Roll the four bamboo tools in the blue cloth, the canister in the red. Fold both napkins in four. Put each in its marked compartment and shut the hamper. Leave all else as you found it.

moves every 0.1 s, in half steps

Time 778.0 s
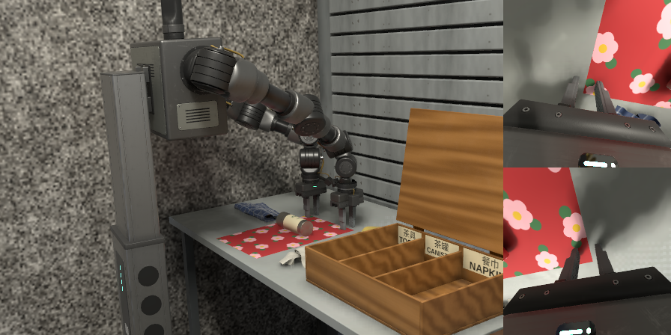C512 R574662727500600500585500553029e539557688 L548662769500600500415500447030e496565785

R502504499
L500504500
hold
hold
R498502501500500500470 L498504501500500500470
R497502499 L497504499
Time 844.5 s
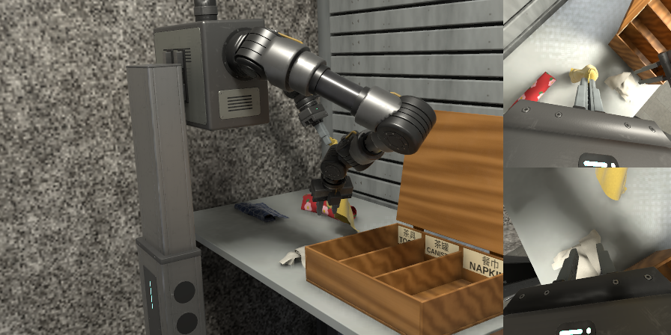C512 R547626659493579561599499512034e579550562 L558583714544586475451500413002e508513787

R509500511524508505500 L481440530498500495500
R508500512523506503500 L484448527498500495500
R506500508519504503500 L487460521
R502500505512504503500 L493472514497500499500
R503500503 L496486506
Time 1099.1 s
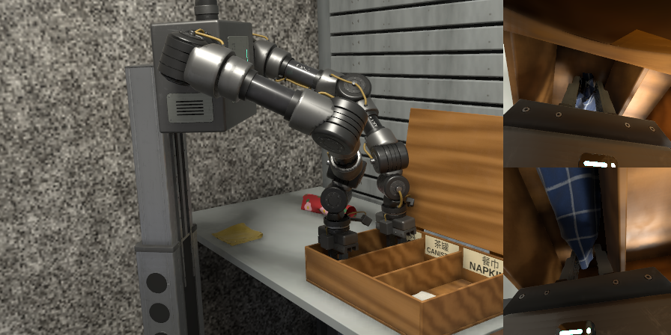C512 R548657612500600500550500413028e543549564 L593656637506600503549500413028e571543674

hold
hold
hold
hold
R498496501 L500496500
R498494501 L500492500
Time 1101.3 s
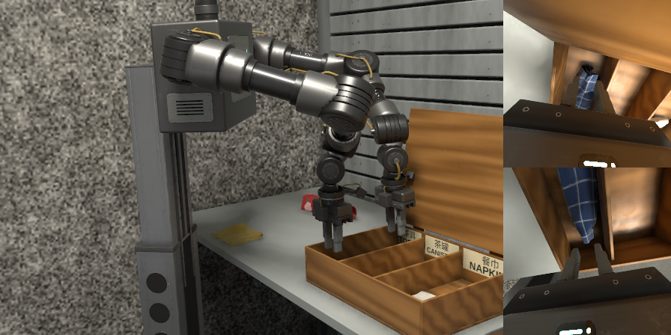C512 R545638612500600500550500413028e547536560 L593637638506600503549500413028e579527681

hold
hold
R494492511500500500540 L487486506500500500540
R488486523500500500540 L475474513500500500540
R484482529500500500540 L469466518500500500540
R484482529 L469468518500500500540
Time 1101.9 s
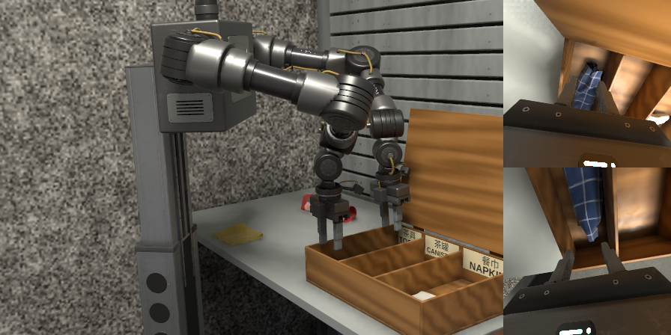C512 R543636615500600500550500413052e548536563 L590634640506600503549500413038e580523684

R484482527 L467468515500500500540
R485484524 L471470513500500500531
R491490515 L482480508
hold
L498500501501500502500
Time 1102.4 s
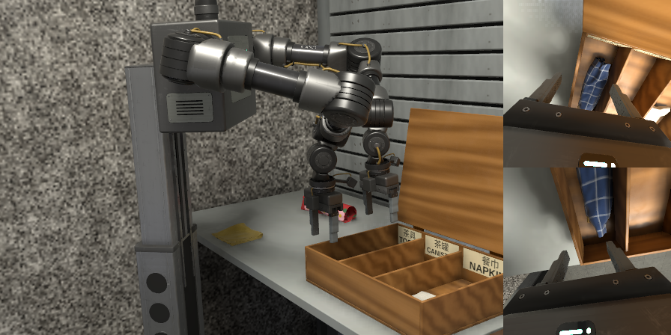C512 R540632620500600500550500413070e549535567 L584627643507600503549499413090e582518688

R500500500
hold
hold
hold
R502506499503502501496
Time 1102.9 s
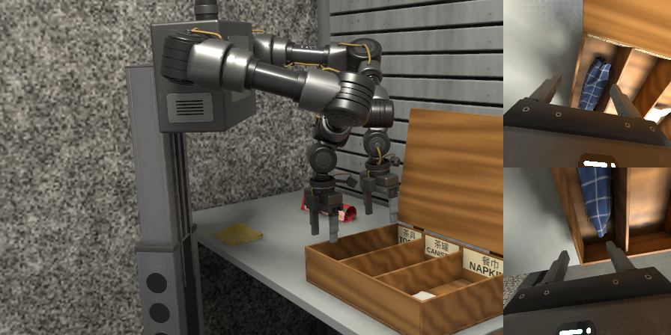C512 R540632621500600500550500413070e549535567 L584627643506600503549500413090e582518688

R504512498506502504500
R505520498510502507496
R507524497514500507496
R509530496514500507500
R506536495511502506496 L500500500
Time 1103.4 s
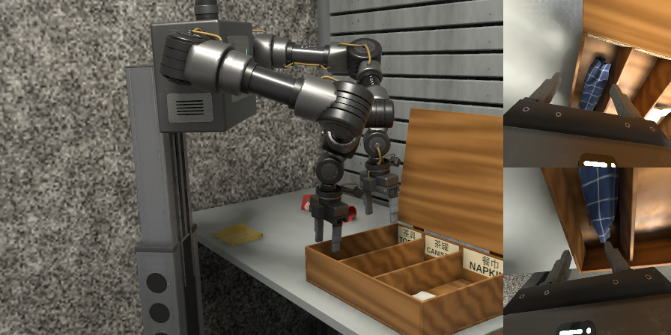C512 R542638620494599510548512413059e546539560 L584627643506600503549500413090e582518688

R506540499508502503500e487524486
R507544497503500503496
R507546497
R507542497500500500496
R504532494
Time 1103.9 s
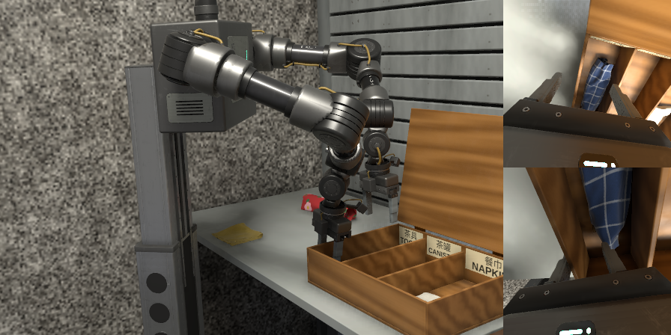C512 R543648621493599513548515413053e544546560 L584627643506600503549500413090e582518688

R503520497502500499496
R502512495
R502506495500502500496
R502504495
R503504497497500499496
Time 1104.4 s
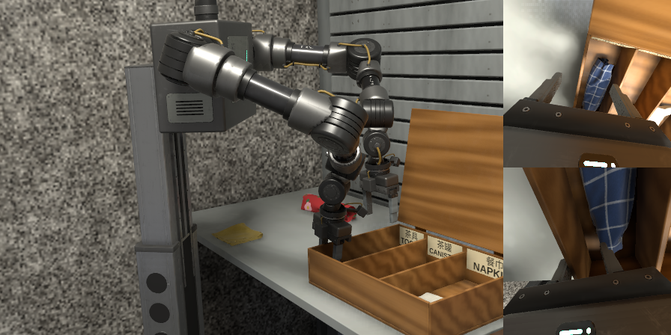C512 R543650621493599514548515413047e543548560 L584627643506600503549500413090e582518688

hold
R502504495500500500496
R502502495500502500500
R502500495500502500496
hold
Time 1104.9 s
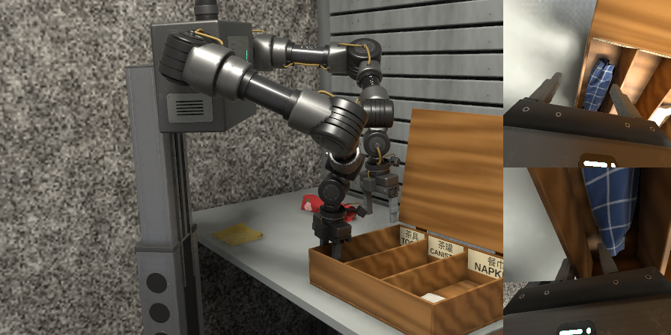C512 R543650621493599513548515413038e543548560 L584627643506600503549500413090e582518688

R503500497500500500496
hold
R503500497498500501496
hold
R501500497500502500496
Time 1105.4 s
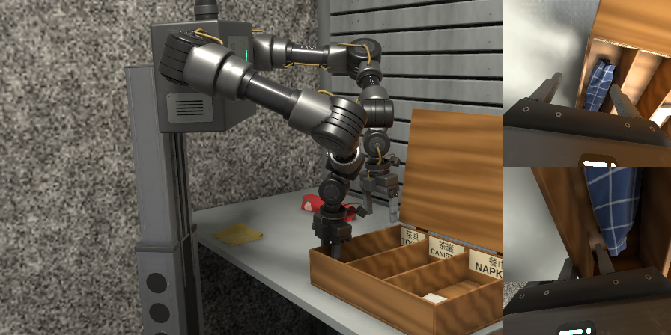C512 R543650620493599513548515414028e543548560 L584627643506600503549500413090e582518688

hold
R501500497500500500532
hold
hold
R501500497
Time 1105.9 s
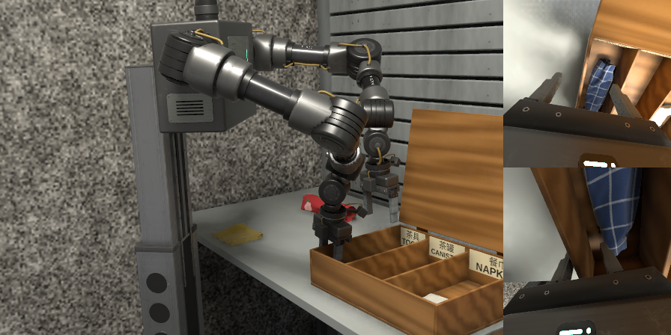C512 R543650620493599513548515413054e543548560 L584627643506600503549500413090e582518688

hold
hold
hold
R500496500
R500490500
R500482500
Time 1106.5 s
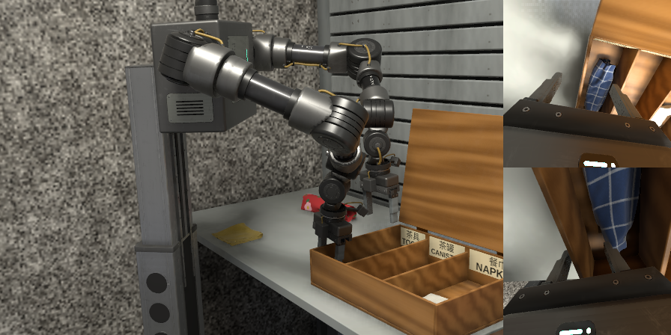C512 R543650620493599513548515413060e543547560 L584627643506600503549500413090e582518688

R500474500
R499464503e510474498
R499458503e512468497
R500458500e511468495
R500460500
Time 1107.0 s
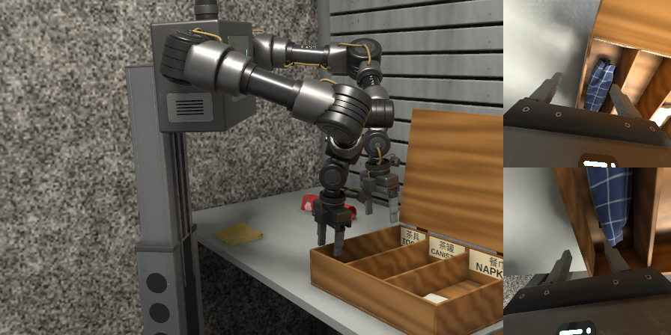C512 R543641620493599513548515413060e545541558 L584627643506600503549500413090e582518687

R500464500
R499470498
R500478500
R498488501
hold
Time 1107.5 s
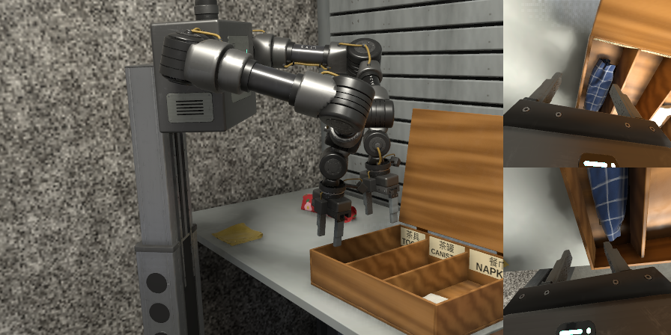C512 R543634620493599513548515413060e546536557 L584627643506600503549500413090e582518687

R500498500
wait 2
R500500500500500500460
R502500495500500500460
R505500491500500500460
R508502488
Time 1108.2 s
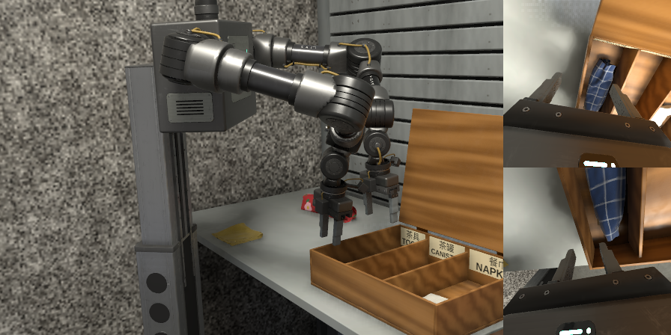C512 R544633619493599513548515413045e546536556 L584627643506600503549500413090e582518688

R508502488500500500460
R505500487500500500469
R504500489
R504500494
R501500497
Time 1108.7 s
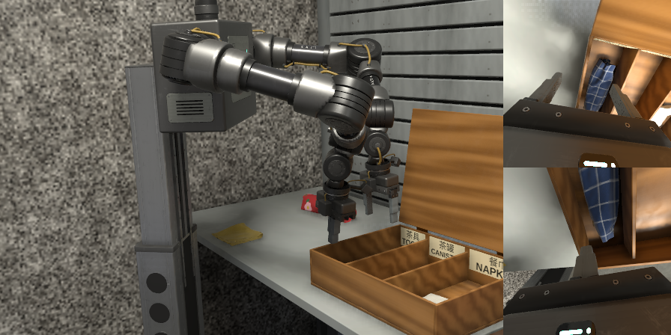C512 R545634616493599513548515413000e545536554 L584627643506600503549500413090e582518688

hold
hold
hold
R500518500
R498536501
R499546503
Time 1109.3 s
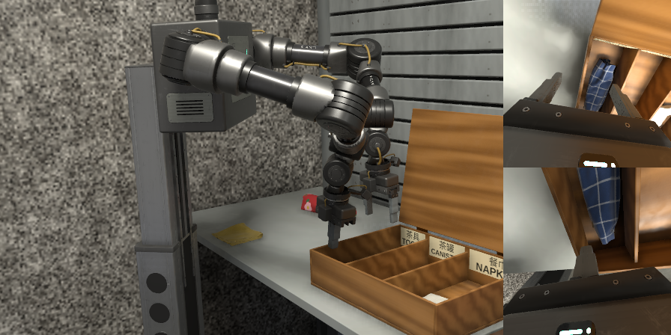C512 R545639616493599513548515413000e545538555 L584627643506600503549500413090e582518688

R499544503
R500544500e494526511
R498542501
R499526503
hold
